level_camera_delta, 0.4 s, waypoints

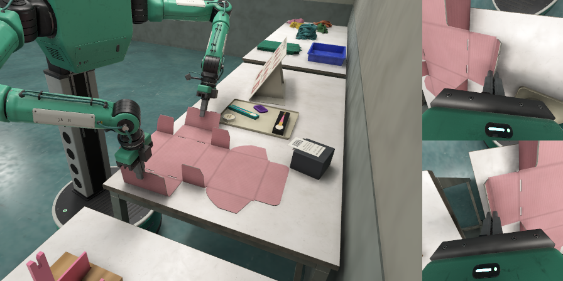R -184 548 685, 7 99 15, 37 -16 92, 2. L -9 557 1120, -14 93 -35, 34 38 86, 2. Base. Camera 1422, 3 52 85, 100 -5 0

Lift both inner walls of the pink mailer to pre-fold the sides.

R508500520466500514498 L498495496508500497498 B500500500
